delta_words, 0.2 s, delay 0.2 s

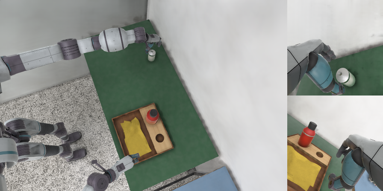R -31 1176 23, 31 94 15, 83 -34 44, 38, tips 23 18 143, 23 98 145, 9 55 92. L 113 1228 839, 0 100 0, -78 0 -63, 93, tips 21 -2 153, 30 -114 155, 6 -115 155. Base. Camera 1387, 3 94 34, 100 -4 0

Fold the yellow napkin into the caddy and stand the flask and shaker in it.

R right 0 open 1t499500500m500500500 L down 11 near 1 tipaway 0 close 10t500494500i500505500m500505500 B500500500
